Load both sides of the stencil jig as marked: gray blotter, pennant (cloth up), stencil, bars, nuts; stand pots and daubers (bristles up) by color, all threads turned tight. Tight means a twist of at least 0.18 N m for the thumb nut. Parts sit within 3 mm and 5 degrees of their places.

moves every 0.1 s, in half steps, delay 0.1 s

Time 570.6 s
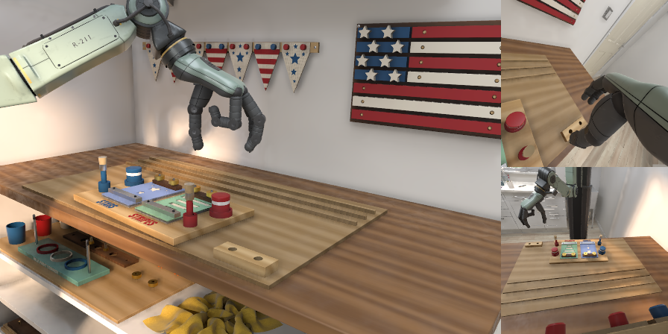C516 R491550458505600500599495485080t519506649i531605650m508606650r487548580e386526423

hold
hold
hold
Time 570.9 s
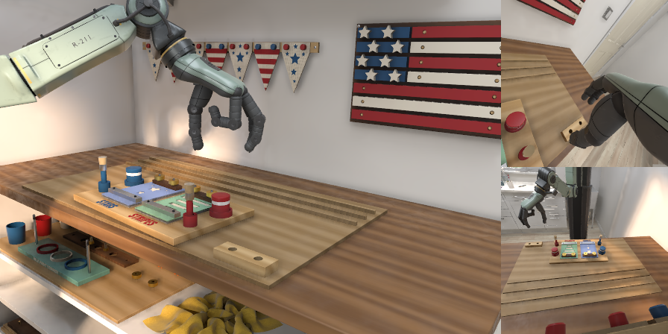C516 R491550458505600500599495485080t519506649i531605650m508606650r487548580e386526423

done
